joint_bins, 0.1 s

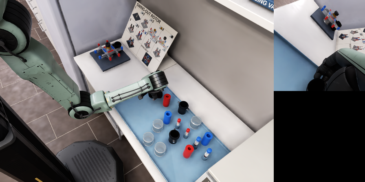R joints 22 9 98 36 -98 -98, 544 -66 76, 23 -11 -97, 21 98 -6, 41, tips 20 25 148, 31 85 150, 8 85 150, -13 50 68. Torso joints 684. Base. Camera 91 -565 949, 36 51 -79, 81 -59 -2

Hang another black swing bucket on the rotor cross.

127 132 124 126 125 146 58 128 128 128 128 128 128 128 128 128 128 128 128 128 128 128 128
